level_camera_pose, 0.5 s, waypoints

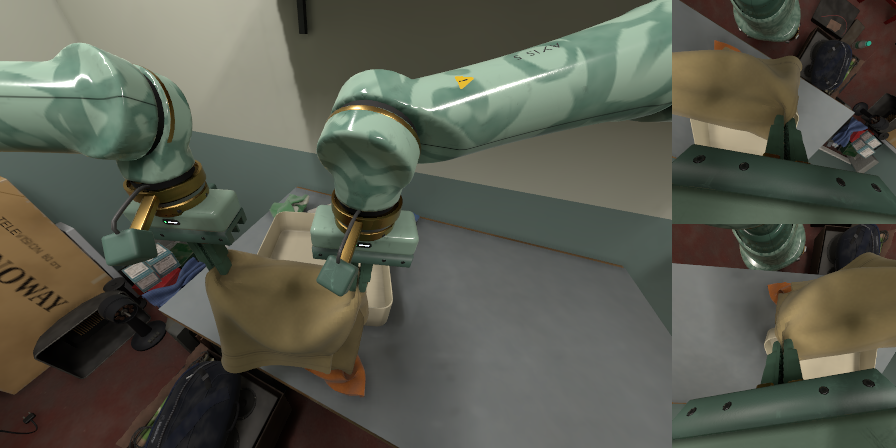R 31 272 194, 1 100 5, -99 0 12, 3. L -172 258 214, 1 100 5, -99 1 11, 4. Base. Head 0 40. Camera 556, 0 64 77, 100 0 0
R508568298501600505401500512003 L457564303501600505401501511004 B500500500 E500500

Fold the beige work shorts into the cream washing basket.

R508573306500600502401500512001 L458571311501600501401501511000
